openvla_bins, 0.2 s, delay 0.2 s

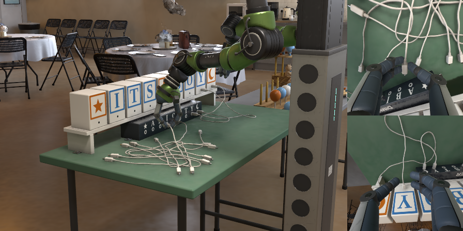R 233 -188 2185, -21 91 36, -53 20 -82, 22, tips 0 -20 146, 12 19 146, -12 19 147. L -19 31 1800, 1 95 32, -95 11 -29, 6, tips 0 12 144, 12 -10 146, -12 -12 146. Base. Camera 1328, -1 -97 -24

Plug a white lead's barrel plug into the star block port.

128 128 128 128 128 128 43 128 128 128 128 128 128 128 128 128 103 127 104 127 106 123 0 128 128 128 128 128 128 128 128 128 128 128 128
